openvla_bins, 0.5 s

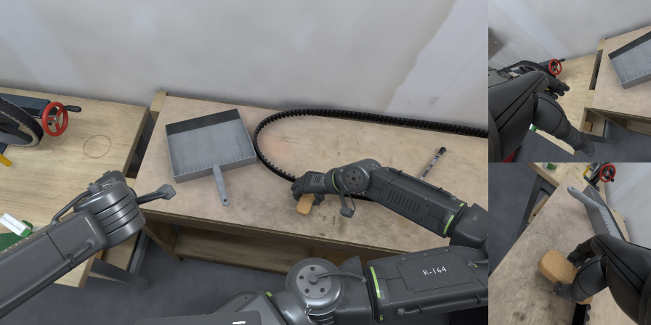R 170 102 855, 1 52 85, -94 -30 19, 31, tips 14 16 104, 17 60 105, 3 59 105, -10 58 102, -23 57 92. L -221 73 606, 0 46 89, 58 72 -37, 81, tips 13 10 103, 18 -89 104, 3 -90 105, -11 -90 102, -24 -88 86. Camera 1755, 0 -46 -89

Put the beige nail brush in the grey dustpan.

74 79 111 128 128 128 51 127 128 127 128 128 128 128 128 128 128 128 128 128 128 128 128 128 128 128 128 128 255 128 128 128 128 128 128 128 128 128 128 128 128 128 128 128
